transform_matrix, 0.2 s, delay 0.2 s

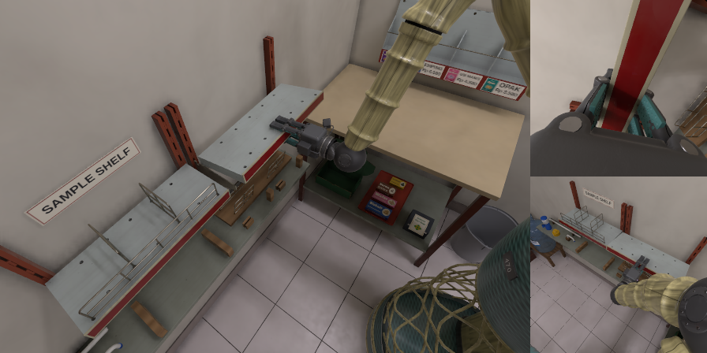R 793 -263 380, 95 -33 -1, -1 2 -100, 21. Base. Camera 617 352 951, 22 -58 -79, -96 -29 -6
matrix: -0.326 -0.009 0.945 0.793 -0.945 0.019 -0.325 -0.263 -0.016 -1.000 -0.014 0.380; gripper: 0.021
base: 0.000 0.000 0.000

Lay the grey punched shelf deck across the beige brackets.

matrix: -0.344 0.006 0.939 0.798 -0.939 0.010 -0.344 -0.261 -0.011 -1.000 0.002 0.380; gripper: 0.000
